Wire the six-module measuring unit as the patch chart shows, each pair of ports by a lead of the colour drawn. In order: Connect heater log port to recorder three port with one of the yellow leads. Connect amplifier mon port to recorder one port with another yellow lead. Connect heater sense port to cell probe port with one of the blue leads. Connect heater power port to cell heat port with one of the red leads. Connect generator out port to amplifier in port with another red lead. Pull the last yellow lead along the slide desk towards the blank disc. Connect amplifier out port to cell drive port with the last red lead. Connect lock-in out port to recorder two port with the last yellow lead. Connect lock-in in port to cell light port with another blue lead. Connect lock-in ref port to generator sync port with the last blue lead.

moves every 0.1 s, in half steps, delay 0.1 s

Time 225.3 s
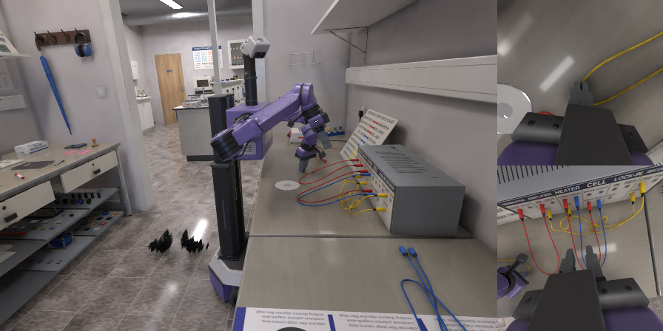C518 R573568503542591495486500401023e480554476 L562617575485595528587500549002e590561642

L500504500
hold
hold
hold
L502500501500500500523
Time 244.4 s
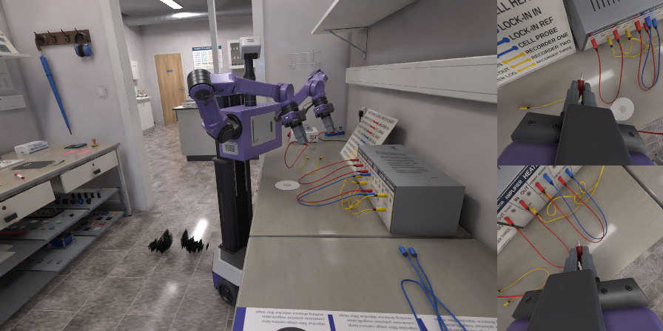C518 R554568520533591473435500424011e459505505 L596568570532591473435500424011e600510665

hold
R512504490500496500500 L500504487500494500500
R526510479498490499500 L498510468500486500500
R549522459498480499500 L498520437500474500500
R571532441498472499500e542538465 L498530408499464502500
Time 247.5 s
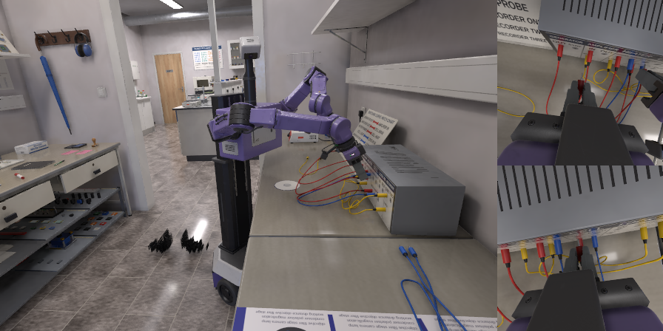C518 R603596487547588494486500401011e494534494 L595580531541591494486500401011e585506614

R512500499
R512500499
R510500498
R510500498
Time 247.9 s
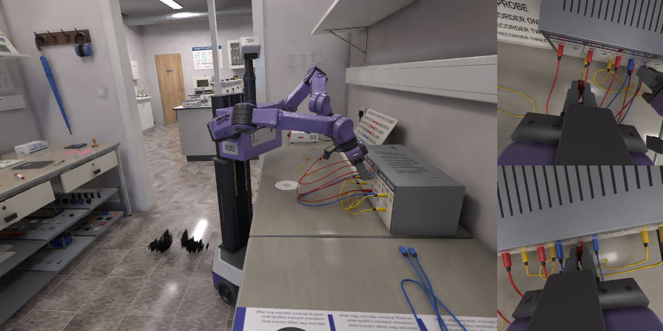C518 R605596487546588494486500401011e497535495 L595580531541591494486500401011e585506614

hold
hold
hold
hold
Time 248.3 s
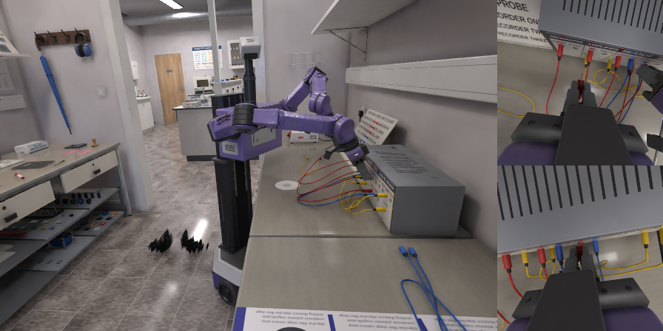C518 R606596487546588494486500401011e497535495 L595580531541591494486500401011e585506614

R510500498
R514500498
R521500497
R524500496
R527500495
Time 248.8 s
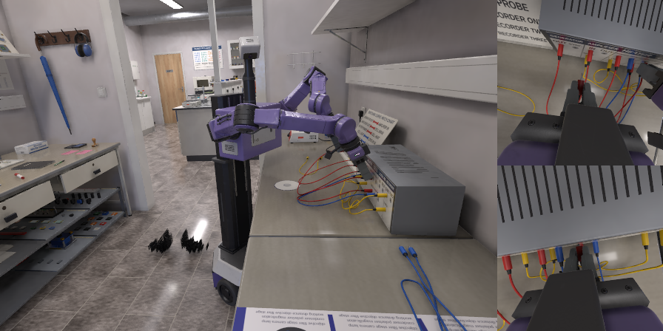C518 R607596487546589494486500401011e499535496 L594580531542591494486500401011e585506614

R527500495
hold
L504502500500500500500
R521498497
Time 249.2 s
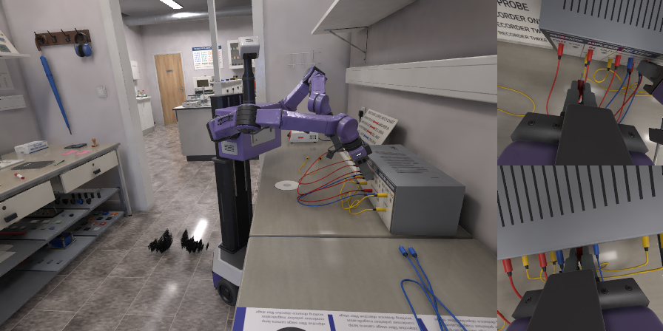C518 R608596486545589494486500401011e501536497 L594580531542591494486500401011e584506614

hold
R514498498e495506496 L507504499
R507498499
R502498501
R497498501
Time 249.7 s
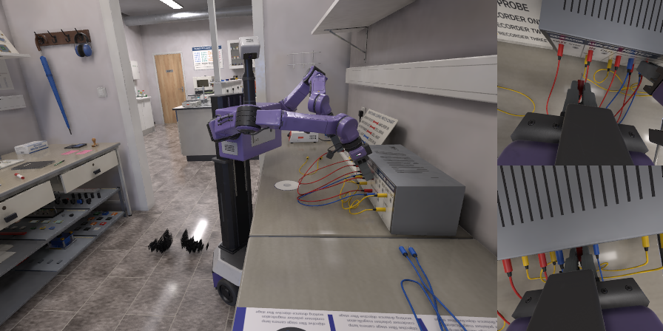C518 R608596486545589494486500401011e501536496 L595580531542591494486500401011e584506614

R497498501500500496500
hold
R497498501
L498498499
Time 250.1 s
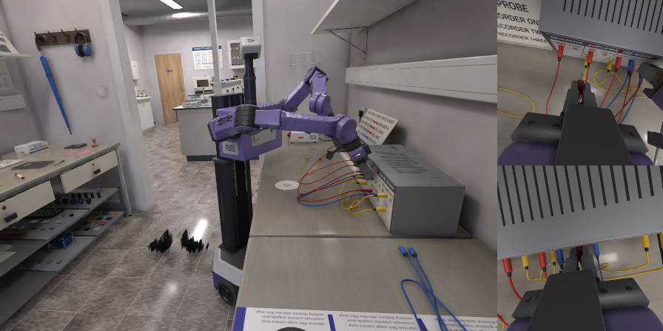C518 R608596486547588494486500401011e499536495 L595580531542591494486500401011e585506614

hold
hold
R498498499 L497500501
R498498499500500500512
hold
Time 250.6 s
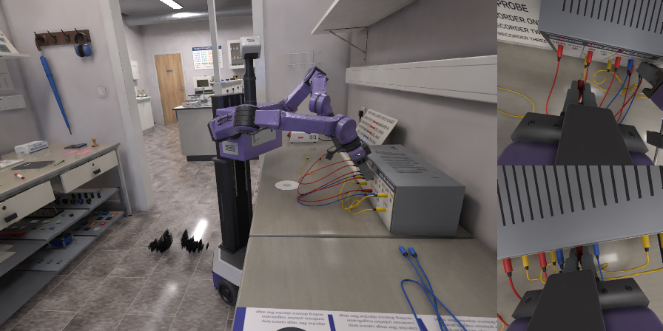C518 R608596486547588494486500401014e498536495 L595580531542591494486500401011e584506614

R500500500 L501500503
L502500501
R502500501 L503500499
R499494502 L503502488
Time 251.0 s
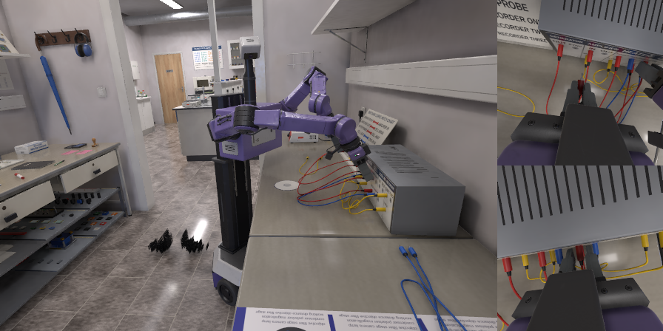C518 R607596486547588494486500401023e498536495 L595580531542591494486500401011e584506614

R493488501 L507508477
R484476501 L512520457
R473464500500500500503 L518532444
R457448497 L524544438
